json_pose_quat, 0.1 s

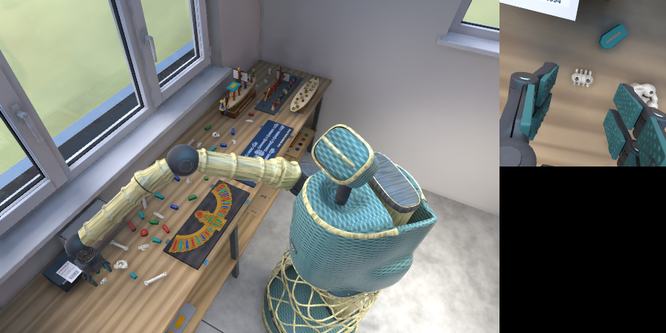R 969 -182 64, 1 1 -100, -77 -64 -1, 60. Base. Camera 576 561 1348, -22 -65 -73, -95 30 1
{"arm": {"position": [0.969, -0.182, 0.064], "rotation": [0.004, -0.906, 0.423, -0.002], "gripper": 0.060}, "base": [0.000, 0.000, 0.000]}

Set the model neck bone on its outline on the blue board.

{"arm": {"position": [0.970, -0.182, 0.053], "rotation": [0.000, -0.917, 0.399, -0.003], "gripper": 0.041}}
